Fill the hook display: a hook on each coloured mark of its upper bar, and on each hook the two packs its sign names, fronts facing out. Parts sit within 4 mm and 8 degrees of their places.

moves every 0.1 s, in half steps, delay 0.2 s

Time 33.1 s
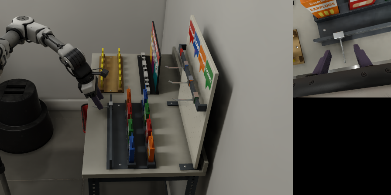C537 R472730536541591503507500400056e384679597

R501500502
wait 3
R508518500500500500468
R517536501
R519542501
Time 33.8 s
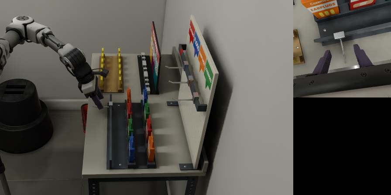C537 R472730536541591503507500400056e384680597

R515536500
R508520500
hold
hold
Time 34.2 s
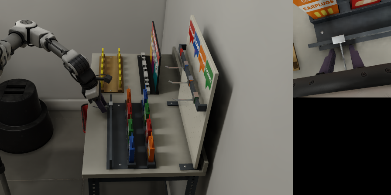C537 R475738536540591503507500400024e386684596

R500500500500500500476
hold
hold
hold
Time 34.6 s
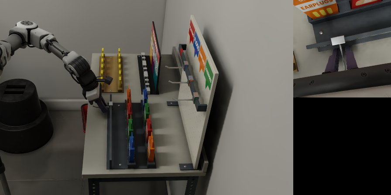C537 R476738536541591503507500400004e386684596

R500498500
R500482500
R501464502e501472504
R502448501
